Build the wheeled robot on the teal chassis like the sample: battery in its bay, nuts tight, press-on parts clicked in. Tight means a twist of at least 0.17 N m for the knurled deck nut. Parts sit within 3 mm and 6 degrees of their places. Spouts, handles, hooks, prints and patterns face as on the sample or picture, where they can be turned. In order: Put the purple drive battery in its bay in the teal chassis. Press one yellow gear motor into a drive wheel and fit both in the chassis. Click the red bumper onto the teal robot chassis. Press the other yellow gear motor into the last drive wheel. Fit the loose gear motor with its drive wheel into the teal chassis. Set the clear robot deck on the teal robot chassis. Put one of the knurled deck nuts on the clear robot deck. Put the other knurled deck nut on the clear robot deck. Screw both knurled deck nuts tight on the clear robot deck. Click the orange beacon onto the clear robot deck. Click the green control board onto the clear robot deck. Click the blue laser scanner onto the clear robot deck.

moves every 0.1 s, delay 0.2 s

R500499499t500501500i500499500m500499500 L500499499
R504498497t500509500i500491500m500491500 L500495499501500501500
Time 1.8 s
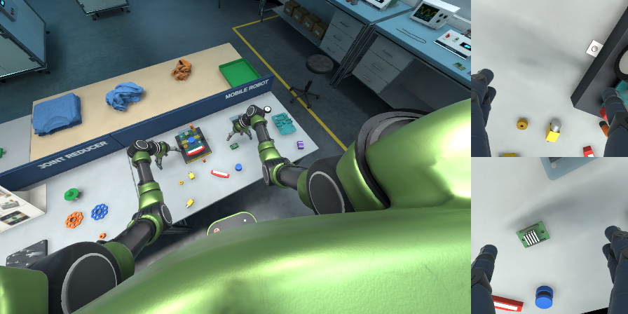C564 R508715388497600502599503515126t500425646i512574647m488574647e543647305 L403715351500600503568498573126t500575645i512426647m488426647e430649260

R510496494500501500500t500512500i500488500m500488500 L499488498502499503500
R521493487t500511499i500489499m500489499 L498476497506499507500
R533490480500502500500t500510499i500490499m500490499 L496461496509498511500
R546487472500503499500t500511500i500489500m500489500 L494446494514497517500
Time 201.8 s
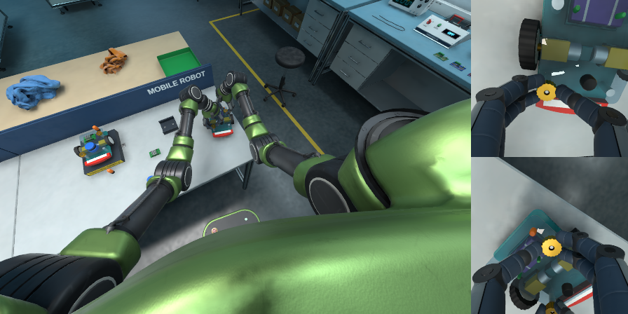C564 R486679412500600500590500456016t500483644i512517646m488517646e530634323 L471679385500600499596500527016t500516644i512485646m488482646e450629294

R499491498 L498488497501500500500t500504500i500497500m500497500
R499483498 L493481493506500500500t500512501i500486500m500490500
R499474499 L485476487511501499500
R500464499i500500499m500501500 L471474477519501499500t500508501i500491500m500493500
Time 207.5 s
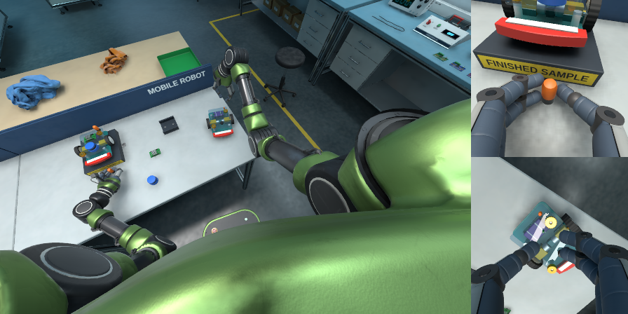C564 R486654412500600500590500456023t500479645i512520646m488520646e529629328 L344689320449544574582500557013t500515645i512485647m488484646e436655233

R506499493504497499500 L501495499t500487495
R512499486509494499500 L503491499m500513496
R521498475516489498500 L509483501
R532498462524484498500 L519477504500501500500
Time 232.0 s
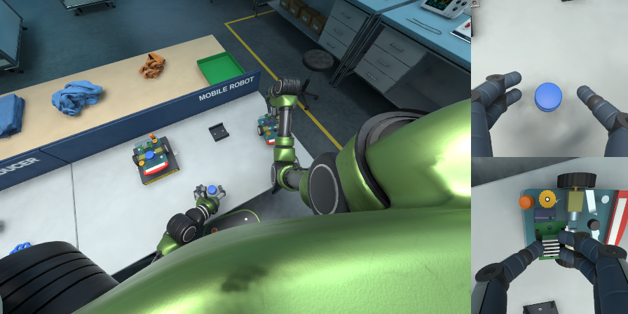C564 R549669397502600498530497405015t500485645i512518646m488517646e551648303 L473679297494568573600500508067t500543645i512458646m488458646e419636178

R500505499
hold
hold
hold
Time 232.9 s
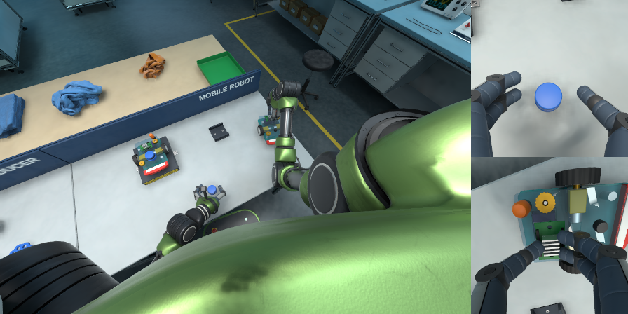C564 R550672398500600497526497404015t500485645i512518646m488517646e551649303 L473679297494568573600500508067t500543645i512458646m488458646e419636178

R501505498t500533479
R501506498t500534479m500474488
R501507498
R500507499
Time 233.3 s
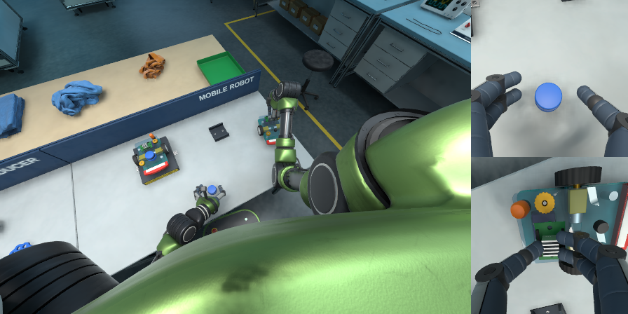C564 R550673397499600498526498404014t500485645i512516645m488516645e552649301 L473679297494568573600500508067t500543645i512458646m488458646e419636178

R500506499
R500506499
R500506499
R500506499
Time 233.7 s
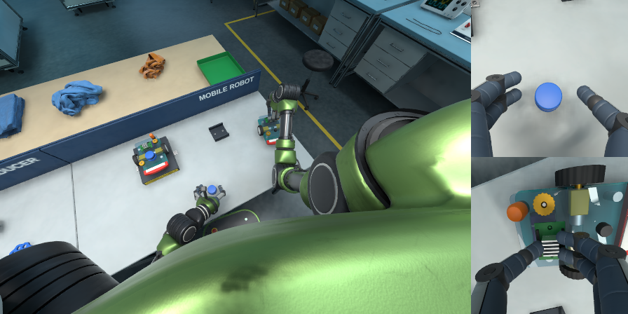C564 R550676397499600498526498404014t500485645i512516645m488516645e552650301 L473679297494568573600500508067t500543645i512458646m488458646e419636178

R500507499
R500509499
R500510499
R501512499
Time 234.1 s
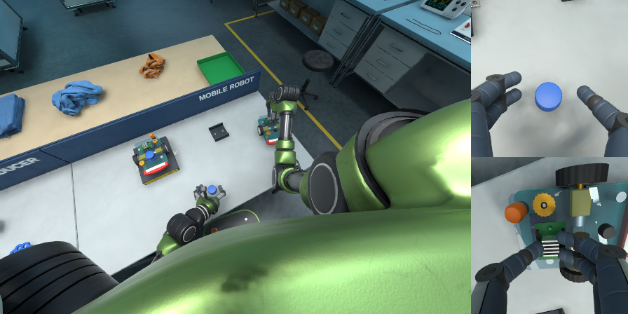C564 R550677398499600498526499403014t500485645i512516645m488516645e552650301 L473679297494568573600500508067t500543645i512458646m488458646e419636179

R501514499
R501517499
R501518499
R501520498
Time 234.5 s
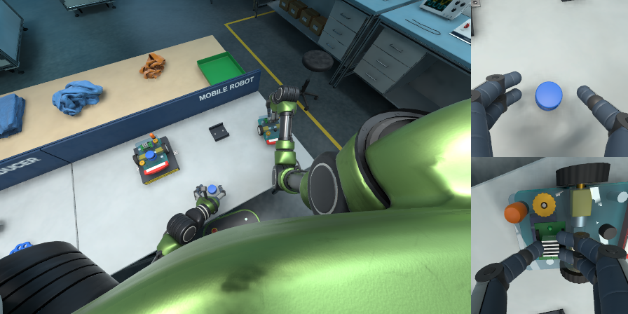C564 R550677399499600499526500404014t500486645i512517645m488516645e552650301 L473679297494568573600500508067t500543645i512458646m488458646e419636179

R501522499
R501524499
R501527499
R501502503500500500500
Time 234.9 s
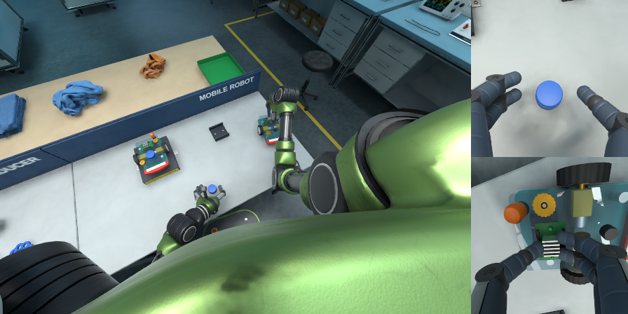C564 R550677399499600500526501404014t500486644i512517645m488517645e552650302 L473679298494568573600500508067t500543645i512458646m488458646e419636180

hold
hold
hold
hold
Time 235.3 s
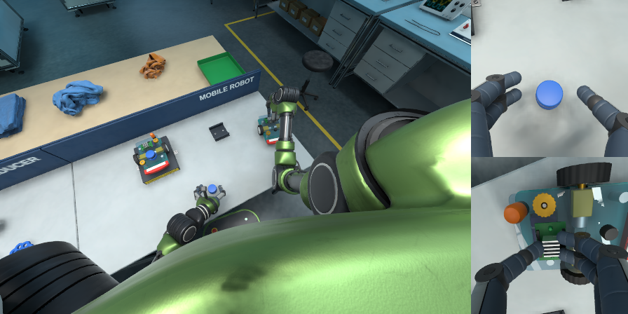C564 R550677399499600501526501403014t500486644i512517645m488517645e552650300 L473679297494568573600500508067t500543645i512458646m488458646e419636179

hold
L501506500t500495500i500505500m500505500
L501512501
L501518502t500495500i500505500m500505500
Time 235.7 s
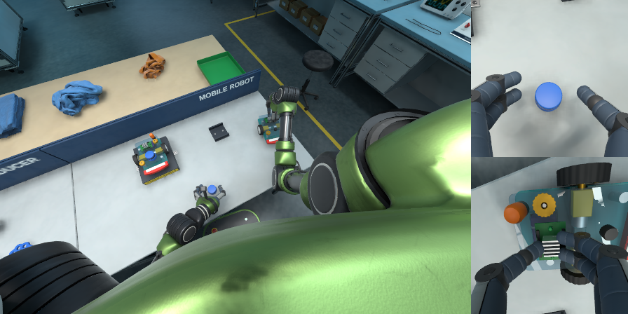C564 R550677399499600501526501403014t500486644i512517645m488517645e552650300 L473679297494568573600500508067t500543645i512458646m488458646e419636179

L501522501t500495500i500505500m500505500
L501521500t500495500i500505500m500505500
L501518500t500495500i500505500m500505500
L500513500t500495500i500505500m500505500
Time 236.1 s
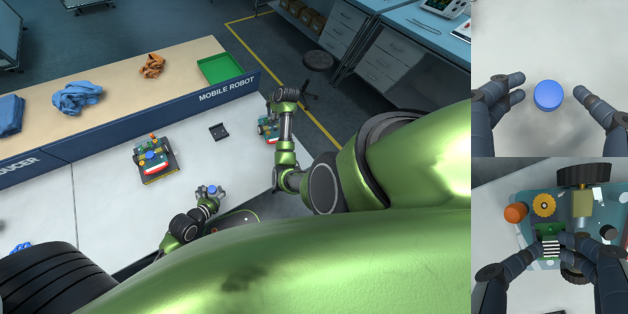C564 R550677399499600501526501403014t500486644i512517645m488517645e552650300 L473684297494568573600500509055t500536645i512465646m488464646e419637180

L500508500t500495500i500505500m500505500
L500505500t500495500i500505500m500505500
Lt500495500i500505500m500505500
Lt500495500i500505500m500505500
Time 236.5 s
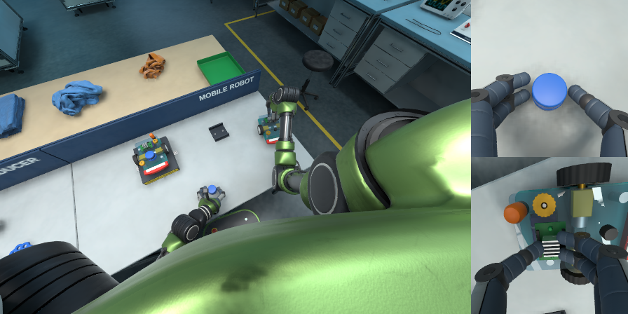C564 R550677399499600501526501403014t500486644i512517645m488517645e552650300 L473688297494568573600500508043t500530645i512470646m488470647e420637180

Lt500498500i500505500m500500501
Lt500501500i500505500m500499500
Lt500493498i500504499m500506498
Lt500478492i500515495m500518495
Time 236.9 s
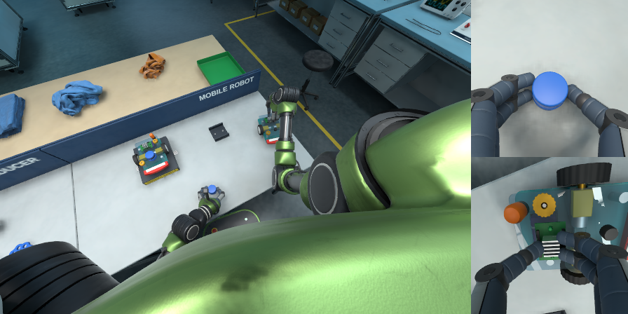C564 R550677399499600501526501403014t500486644i512517645m488517645e552650300 L473689298494568573600500508037t500528646i512475647m488472647e420637180

Lt500465484i500524491m500527491
Lt500464482i500528489m500529489
Li500528488m500530488
hold
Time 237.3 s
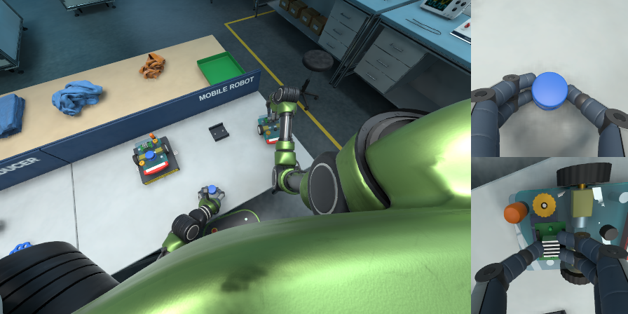C564 R550677399499600501526501403014t500486644i512517645m488517645e552650300 L473689298494568573600500508032t500524644i512476646m488474646e420637180

L500501500
hold
hold
hold
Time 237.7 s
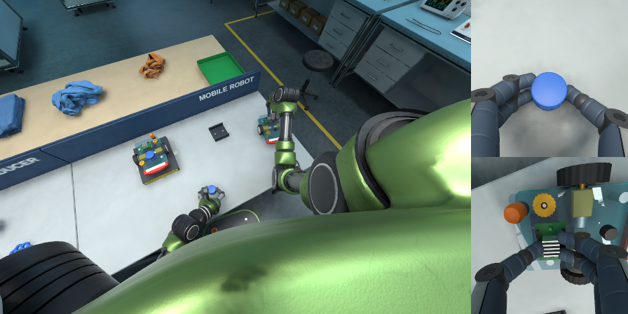C564 R550677399499600501526501403014t500486644i512517645m488517645e552650300 L473689298494568573600500508032t500524644i512476646m488474646e420637180

R501502500499500500500t500526485i500480492m500479492 L501496500
Rt500510496i500493498m500493498 L502491502
R500501500t500499500i500501500m500501500 L508484508500502500500
R500500500t500498500i500502500m500502500 L516477516500504500500
R500497500t500496500i500503500m500503500 L528473528499508500500
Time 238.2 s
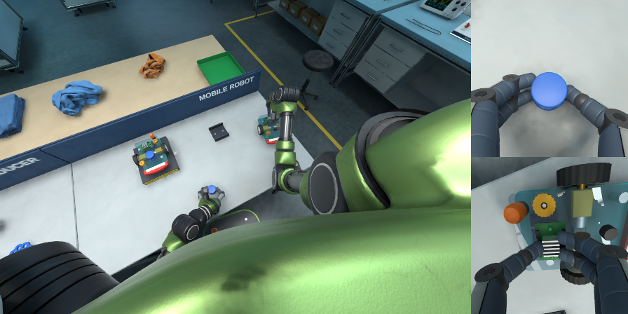C564 R550677399499600500526501403015t500485645i512517645m488517645e552650300 L474687298494568573600500508032t500524644i512476646m488474646e420638181

R501492499t500496500i500504500m500504500 L539471538499511500500
R504484498501498499500t500493500i500506501m500506501 L549472548499514500500
R509476497503496497500 L556474554499515501500
R519468493507492492500t500495501i500502502m500502502 L560477558498516501500
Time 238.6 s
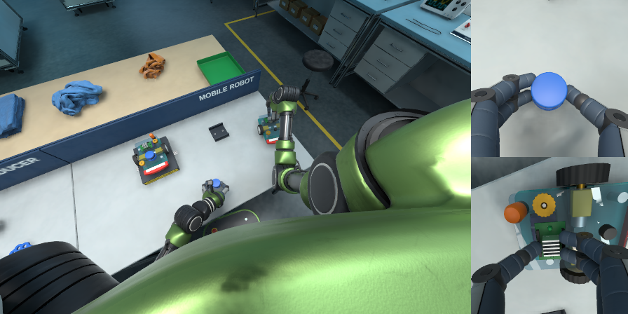C564 R550676398499600500526500403023t500481645i512521645m488521645e552650300 L483679307500569573600500500032t500524644i512476646m488474646e427646192

R530463489510488488500i500500501m500500501 L561478560498517500500
R543462484515482482500 L562480561498518500500
R554464481518477477500 L562481561498518500500
R564468477521473473500 L562483561498518500500
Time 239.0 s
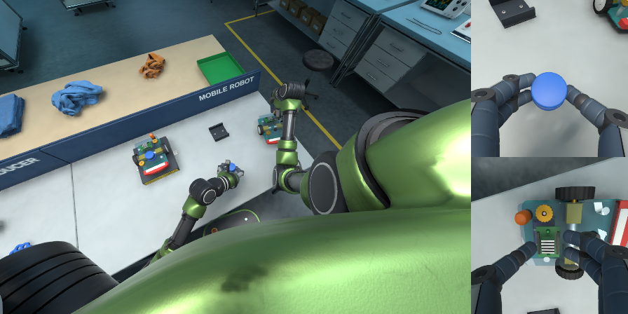C564 R557666396507599508535505407031t500475645i512524646m488524647e553651297 L502673325512570570598501482032t500524644i512476646m488474646e440655218

R570472475523471471500 L562485561499517500500
R573478474525470469500 L562486562499517500500
R573483475525470469500 L562488562499517500500t500467484i500529488
R567488477523472471500 L563489562498518500500
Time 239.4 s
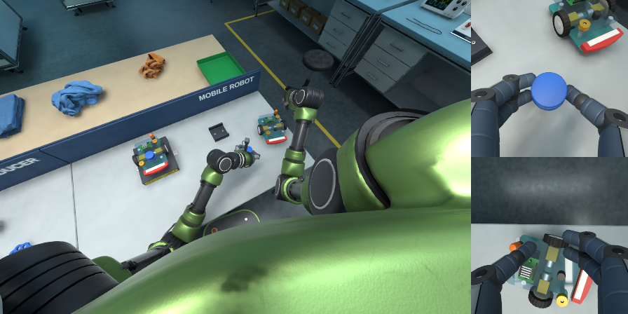C564 R577656391527589536563511423032t500475646i512524646m488524647e555654284 L522668345525572565593501464032t500524644i512476646m488474646e455654246

R559492480520475474500 L562492561498518500500
R545495484516481480500 L557498558498516500500
R532497488512487485500 L551504551499514500500
R518498492507492491500 L539511539499511500500
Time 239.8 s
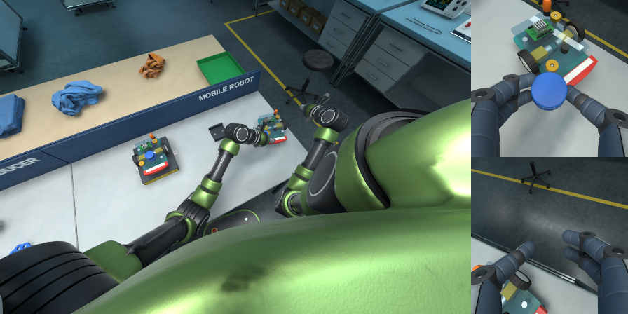C564 R599653385535567565586505449032t500475646i512524646m488524647e554656273 L542665366536573558585500447032t500524644i512476646m488474646e468643272

L528515527500508500500
L516517515500505500500
L508515506
L502511501
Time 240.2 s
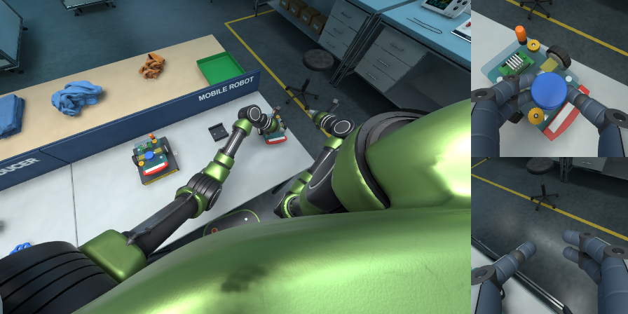C564 R605652383535558574590500457032t500475646i512524646m488524647e553656271 L554669378543574552577500437032t500524644i512476646m488474646e476631285

hold
R500499499
hold
hold
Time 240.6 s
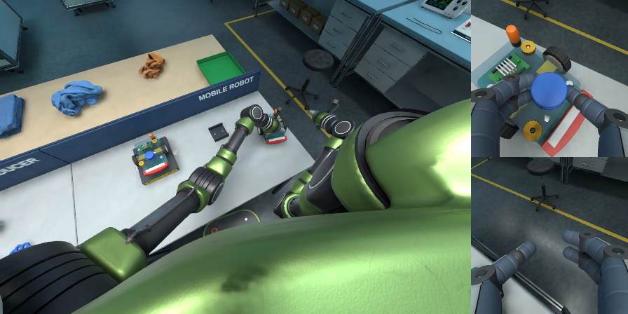C564 R605652383535558574590500457032t500475646i512524646m488524647e554656271 L556672380544574552577500436032t500524644i512476646m488474646e477630286

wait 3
R499498498 L499498498
R498498498
L499498497
hold
L499498498
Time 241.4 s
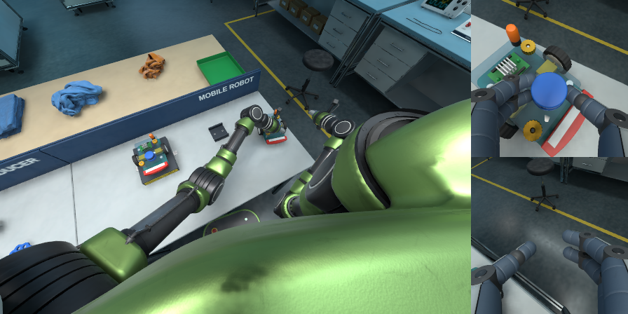C564 R605652382535558574590500457032t500475646i512524646m488524647e553656271 L556672380543574552577500436032t500524644i512476646m488474646e476630286

hold
hold
L499500499
L499501500499500499500
L499503500
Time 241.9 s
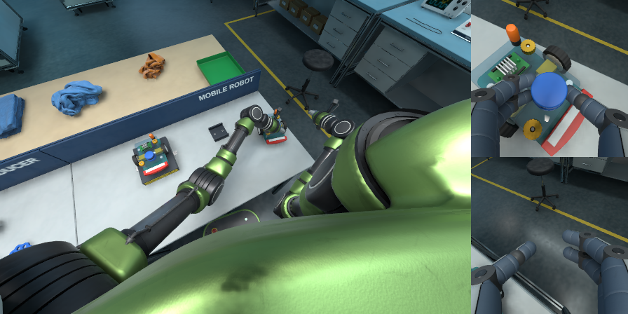C564 R605652382535558574590500457032t500475646i512524646m488524647e553656271 L556672379544574552577500436032t500524644i512476646m488474646e476630286

L500504501499500499500
L500506500
L499506499t500468485i500529487
L499506499
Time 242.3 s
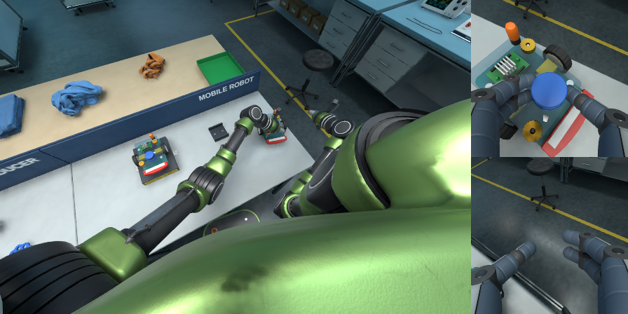C564 R605652382535558574590500457032t500475646i512524646m488524647e553656271 L556674380544574551577498436032t500524644i512476646m488474646e476630287

L499506499
L499507498
L499506498
L499506498
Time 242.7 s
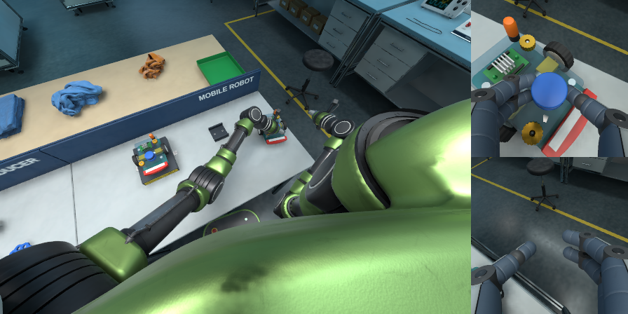C564 R605652382535558574590500457032t500475646i512524646m488524647e553656271 L556676380544574551577498436032t500524644i512477646m488474646e476629287

L499506498
L499508498
L499510498
L499512499
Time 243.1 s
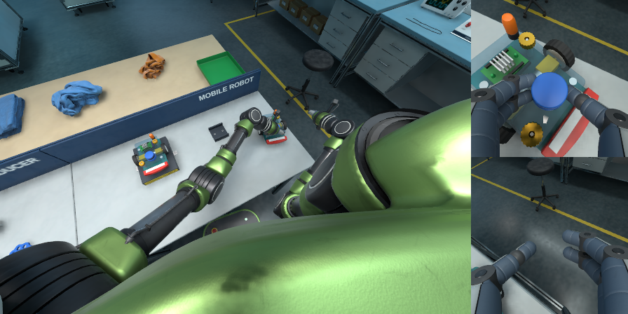C564 R605652383535558574590500457032t500475646i512524646m488524647e554656271 L556677380544573551577499436032t500524644i512477646m488474646e477629287

L499514499
L499517498t500466483i500527490
L499519498
L499521498
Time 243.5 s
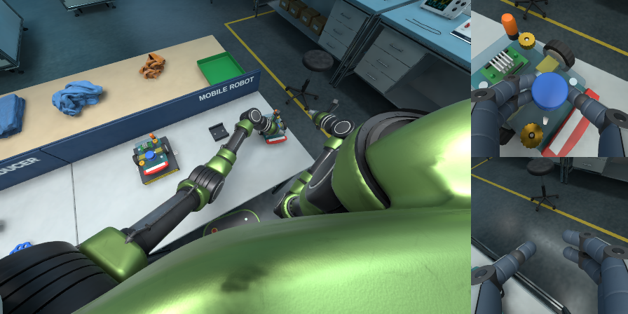C564 R605652383535558574590500457032t500475646i512524646m488524647e554656272 L556677381545573552576499436032t500524644i512477645m488474646e477629288

L499523498
L498525498
L498527498m500529490
L500501502500500500500
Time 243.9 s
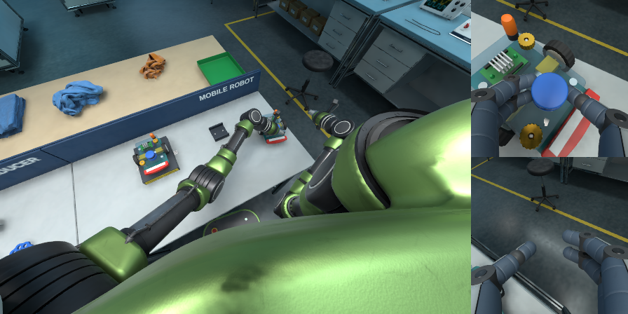C564 R605652384535557574590500457032t500475646i512524646m488524647e554656273 L557678382545572553576500435032t500524644i512477645m488474645e478629289

hold
hold
hold
hold
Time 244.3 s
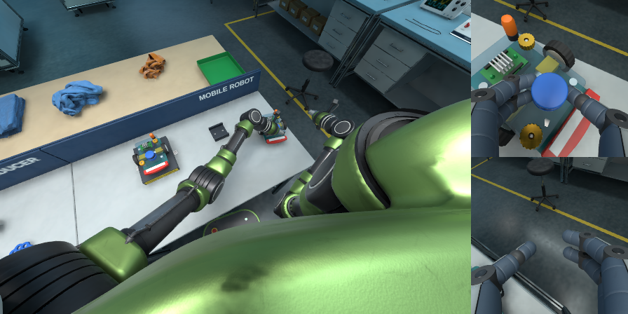C564 R605652383535558574590500457032t500475646i512524646m488524647e554656272 L556677381545572553576500435032t500524643i512477646m488474645e477629287

hold
Lt500472488i500522492m500524493
L500501499t500489497i500509498m500509498
L500500499t500501500i500499500m500499500
L500499499t500502500i500498500m500498500
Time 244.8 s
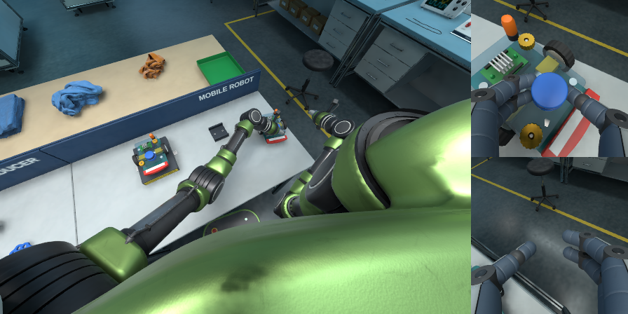C564 R605652383535558574590500457032t500475646i512524646m488524647e554656272 L556677381545572553577500436034t500525644i512476646m488473646e477629287

L500496499t500503500i500497500m500497500
L499490498t500503500i500497500m500496500
L497480496t500510501i500490501m500491501
L493470491t500511501m500493500
R499499498 L488459483t500508501m500496500
